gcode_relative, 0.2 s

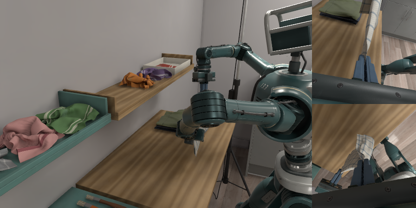R 392 -133 1114, -11 16 -98, -58 -81 -7, 2. L 377 70 986, 4 -84 -55, -100 -5 -1, 3. Base. Camera 117 1093 1509, 38 -86 -33, -91 -40 1

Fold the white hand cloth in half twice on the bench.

T1 G91 G1 X-0.8 Y8.0 Z-11.1 A0.2 B0.9 C-8.1 S0.0
T2 G91 G1 X-0.7 Y18.1 Z2.3 A3.9 B0.5 C-0.8 S0.0
